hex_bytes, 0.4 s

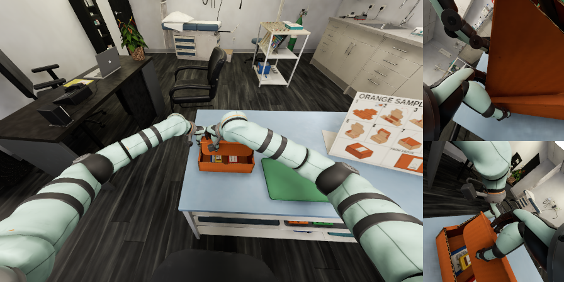R -3 436 391, -5 100 8, -49 -9 87, 54, tips 14 2 104, 18 70 106, 4 66 105. L -35 519 478, 12 99 8, -81 14 -57, 61, tips 13 -3 104, 18 -77 105, 3 -76 105. Base. Head 4 40. Camera 577, -1 74 68, 100 1 0

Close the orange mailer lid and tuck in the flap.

8187D982E77A7FF80785F8008008008008008008008008007FD80780280080080044080080080080C810805800800800800800800800800
